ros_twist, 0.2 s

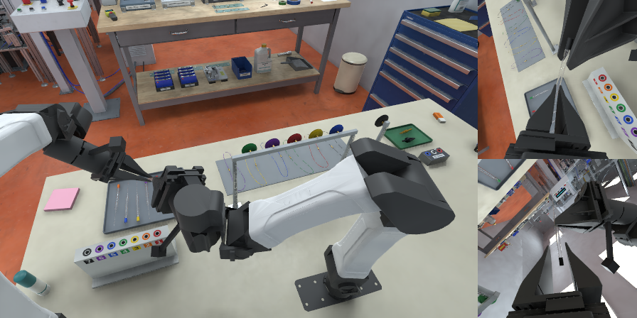R 299 59 214, 96 27 0, -23 84 49, 28. L 337 95 193, -4 -67 -75, -80 46 -37, 6. Camera -82 -20 647, 68 -17 -72, -24 -97 0

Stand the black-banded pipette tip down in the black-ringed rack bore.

right_twist: {linear: {x: 0.016, y: 0.012, z: -0.010}, angular: {x: -0.01, y: 0.01, z: 0.00}}
right_gripper: {position: 0.028}
left_twist: {linear: {x: 0.000, y: 0.000, z: 0.000}, angular: {x: 0.00, y: 0.00, z: 0.00}}
left_gripper: {position: 0.005}
